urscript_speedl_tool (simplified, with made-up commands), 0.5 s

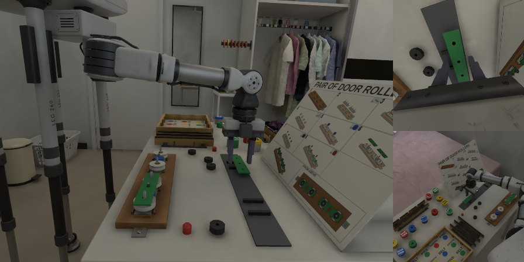R 138 245 639, 0 100 0, 100 0 3, 45. Base. Camera 274, 1 25 97, 100 -4 0

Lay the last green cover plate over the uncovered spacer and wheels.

speedl(in_tool([0.000, -0.001, 0.010, 0.00, 0.00, 0.00]), a=5)
rq_move(242)
set_base([0.000, 0.000, 0.000])
